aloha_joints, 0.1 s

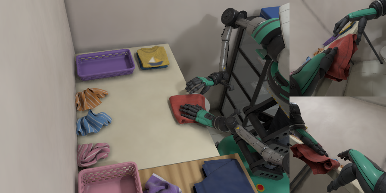R joints 76 81 -121 128 -88 -59 142, 444 -182 772, 77 36 -52, 47 23 85, 96, tips 15 -10 124, 21 103 125, 4 104 126, -13 104 121, -28 103 103. L joints 81 43 -102 117 -1 -28 72, 467 -51 716, 26 -34 -90, -55 72 -43, 29, tips 55 -104 74, 27 -143 97, 4 -153 102, -18 -145 97, -40 -122 86. Torso joints 149. Base. Camera 898 788 1772, -14 -71 -69, -98 20 0
[1.409, 0.756, -1.789, 2.042, -0.024, -0.483, 1.261, 0.30, 0.055, -0.104, 0.074, 0.027, -0.143, 0.097, 0.004, -0.153, 0.102, -0.018, -0.145, 0.097, -0.040, -0.122, 0.086, 1.335, 1.408, -2.118, 2.241, -1.532, -1.029, 2.475, 1.00, 0.015, -0.010, 0.124, 0.021, 0.103, 0.125, 0.004, 0.104, 0.126, -0.013, 0.104, 0.121, -0.028, 0.103, 0.103, 0.149, 0.000, 0.000, 0.000]

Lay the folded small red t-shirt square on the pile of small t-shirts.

[1.416, 0.751, -1.798, 2.037, -0.011, -0.484, 1.256, 0.28, 0.056, -0.104, 0.074, 0.027, -0.141, 0.099, 0.005, -0.152, 0.104, -0.018, -0.145, 0.097, -0.040, -0.124, 0.085, 1.320, 1.334, -2.092, 2.235, -1.462, -1.045, 2.406, 1.00, 0.015, -0.011, 0.124, 0.021, 0.104, 0.125, 0.004, 0.104, 0.126, -0.013, 0.105, 0.121, -0.027, 0.103, 0.103, 0.149, 0.000, 0.000, 0.000]
